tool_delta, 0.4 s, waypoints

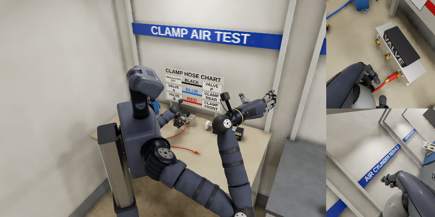R 335 502 832, 36 3 93, 91 -20 -35, 96, tips 15 -12 123, 21 106 124, 4 106 125, -13 107 122, -28 104 102. L 88 1085 1430, 70 71 5, 60 -54 -59, 15, tips 18 -26 107, 17 -69 108, 6 -43 72, -10 -40 62, -21 -39 57. Base. Camera 1150, -4 54 84, 100 8 0

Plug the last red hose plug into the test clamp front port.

R500500500 L460549512511492558499t500500500i500501500m500500502r500500504l500500501 B500500500
